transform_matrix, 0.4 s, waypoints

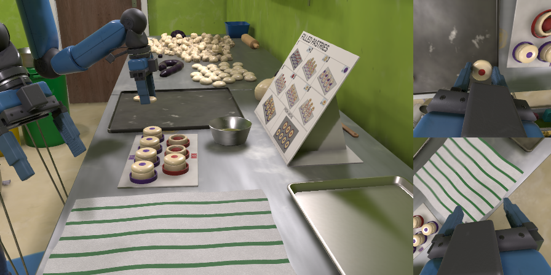R 395 -478 171, 50 -27 -82, -48 -88 0, 94. L 432 144 92, 12 -1 -99, -12 -99 0, 48. Base. Camera 681 -1099 456, -5 93 -37, 100 5 -1
right matrix: 0.724 -0.479 0.496 0.395 -0.394 -0.878 -0.272 -0.478 0.566 0.001 -0.824 0.171; gripper: 0.094
left matrix: 0.985 -0.123 0.123 0.432 -0.122 -0.992 -0.014 0.144 0.124 -0.001 -0.992 0.092; gripper: 0.048
base: 0.000 0.000 0.000

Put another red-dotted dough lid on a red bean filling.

right matrix: 0.724 -0.479 0.497 0.395 -0.395 -0.878 -0.272 -0.478 0.566 0.000 -0.824 0.171
left matrix: 0.985 -0.123 0.124 0.478 -0.122 -0.992 -0.018 0.050 0.125 0.003 -0.992 0.094; gripper: 0.047
